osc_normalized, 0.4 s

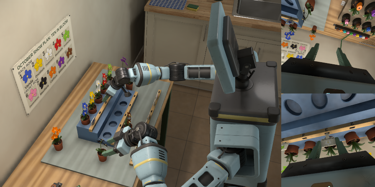R 688 -157 976, 50 0 -86, 0 100 0, 46. L 491 287 1131, 75 5 -66, -7 100 0, 59. Base. Camera 155 993 2124, 20 -72 -66, -96 -29 2

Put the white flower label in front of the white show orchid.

[0.000, -0.002, -0.106, 0.000, 0.000, 0.000, 0.21, 0.000, 0.000, 0.000, 0.000, 0.000, 0.000, -0.06, 0.000, 0.000, 0.000]
